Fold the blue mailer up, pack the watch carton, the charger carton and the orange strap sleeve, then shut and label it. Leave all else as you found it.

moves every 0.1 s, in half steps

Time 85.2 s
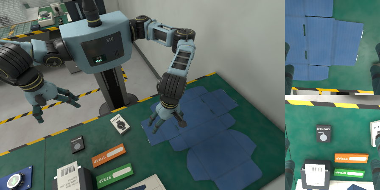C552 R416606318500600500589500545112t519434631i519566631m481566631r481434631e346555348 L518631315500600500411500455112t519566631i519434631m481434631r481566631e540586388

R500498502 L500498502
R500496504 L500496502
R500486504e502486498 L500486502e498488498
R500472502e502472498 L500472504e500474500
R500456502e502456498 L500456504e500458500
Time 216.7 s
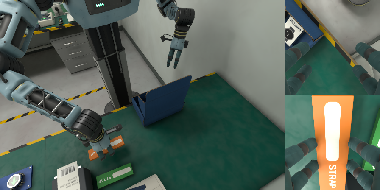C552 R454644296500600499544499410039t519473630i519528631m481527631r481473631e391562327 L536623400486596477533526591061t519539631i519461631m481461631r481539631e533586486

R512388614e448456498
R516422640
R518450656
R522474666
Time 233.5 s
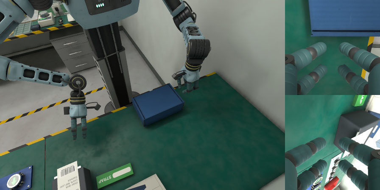C552 R424639304500565424542431441017t519484631i519517631m481517631r481484631e367555337 L547631359500600500459500591016t519516631i519484631m481484631r481516631e550584436

R414510412446474418500
R418512422450464420500
R442512450466468442500
R468508478
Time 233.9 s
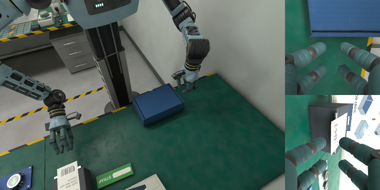C552 R413640291533537413516407467017t519484631i519517631m481517631r481484631e360552342 L546631360500600500459500591017t519516631i519484631m481484631r481516631e550584436

hold
R496500502498496496500
hold
L500498504
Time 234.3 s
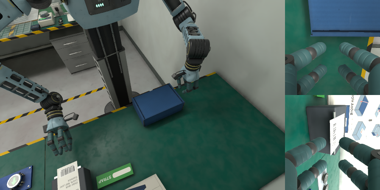C552 R412640290537534414514406468017t519484631i519517631m481517631r481484631e360552343 L547631360500600500459500591017t519516631i519484631m481484631r481516631e550584436

hold
hold
R514516478
R526532454e534534480
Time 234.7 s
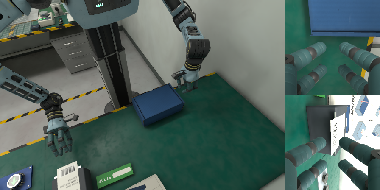C552 R413642289537534414513406468017t519484631i519517631m481517631r481484631e361553343 L546631360500600500459500591017t519516631i519484631m481484631r481516631e550584436

R532534438500502500500
R530522438t500505500i500495500m500495500r500505500
R522508452
R516500470t500506500i500494500r500505500
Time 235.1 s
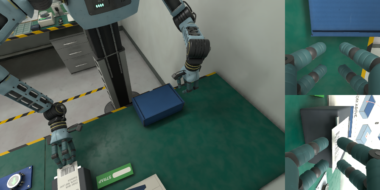C552 R418646279536534413513406468009t519488631i519513631m481513631r481487631e366558339 L547631359500600500459500591017t519516631i519484631m481484631r481516631e550584436

R508498486t500506500i500494500m500495500r500505500
Rt500506500i500494500m500495500r500505500
Rt500506500i500494500r500505500
R500498500i500495500m500495500r500505500
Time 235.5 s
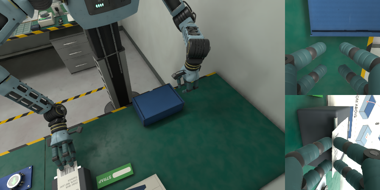C552 R418646278536534413513406468000t519493632i519509632m481509631r481492631e367558339 L547631360500600500459500591017t519516631i519484631m481484631r481516631e550584436

Ri500499499m500495500r500504500
Rt500505497i500492496m500494497r500505497
Rt500509495i500486493m500489494r500511494
Rt500511493i500481490m500484491r500516491
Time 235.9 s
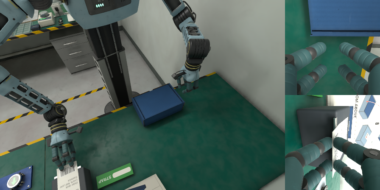C552 R418646278536534413513406468000t519495631i519508631m481508631r481494631e367558339 L547631360500600500459500591017t519516631i519484631m481484631r481516631e550584436

R500482502t500511494i500482491m500485492r500515492
R500452504
R498412510t500510495i500484492
R494374518498498500500
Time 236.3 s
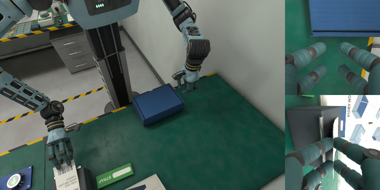C552 R418637278536535413513406468000t519495630i519507631m481507630r481495630e364554340 L547631359500600500459500591017t519516631i519484631m481484631r481516631e550584436

R506364538i500484492
R534374564
R564404588
R590434606
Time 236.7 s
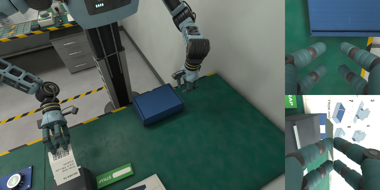C552 R424619288536535414514406468000t519495630i519507631m481507630r481495630e356541344 L546631360500600500459500591017t519516631i519484631m481484631r481516631e550584436

R604462616
R610480620500498500500
R614492620e558582466
R616498618500498500500e576598464
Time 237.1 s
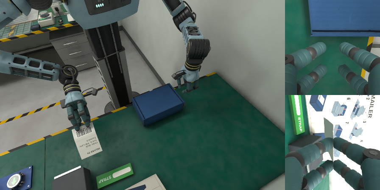C552 R441615307537535414514406468000t519495630i519507631m481507630r481495630e360548341 L547631360500600500459500591017t519516631i519484631m481484631r481516631e550584436

R622500612e594610468
R626504606e608616478
R632504598e622616490
R636506592500498500500e634610502
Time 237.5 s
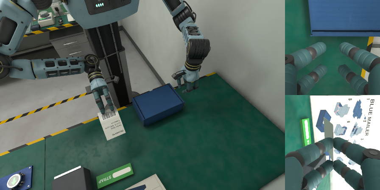C552 R462616323537534414514406469000t519495630i519507631m481507630r481495630e376567337 L547631360500600500459500591017t519516631i519484631m481484631r481516631e550584436

R642504586e640600514
R644504578e646588524
R648506572e646574534
R650506566e646558544
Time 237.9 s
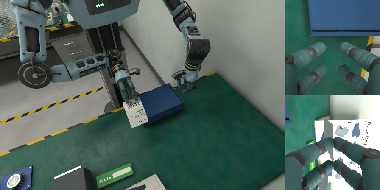C552 R485618335537534414514406469000t519495630i519507631m481507630r481495630e400582340 L547631360500600500459500591017t519516631i519484631m481484631r481516631e550584436

R652506560e644542550
R654506554e640528556
R622512556502496500500e612520556
R562522568506496502500t500509496r500512494e566518550
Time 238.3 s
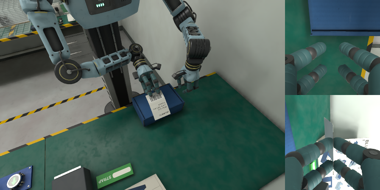C552 R508619344537534414515406469000t519495630i519507631m481507630r481495630e423589350 L547631360500600500459500591017t519516631i519484631m481484631r481516631e550584436

R508536578514496504500e522520542 L474502490
R476552578522498508500 L428508472
R468566570530498512500 L386514454
R470576558536500514500 L362520444
